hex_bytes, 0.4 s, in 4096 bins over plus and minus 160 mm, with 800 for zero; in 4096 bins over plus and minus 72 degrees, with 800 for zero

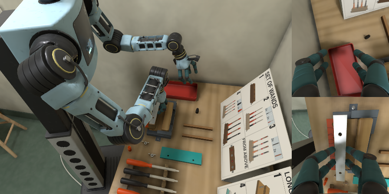R -6 755 628, -9 100 2, 97 9 -22, 22, tips 18 -19 131, 19 19 131, -19 19 131, -19 -19 131. L 184 706 797, 40 91 -9, -46 11 -88, 62, tips 19 39 131, 19 -39 131, -19 -39 131, -19 40 131. Base. Camera 837, -5 73 68, 100 7 0

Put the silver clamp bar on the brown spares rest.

73BADD79A7FF7FC7AFF0E800800800800800800800800800800800800800800800800800800702800800800800800800800800800800800800800800800
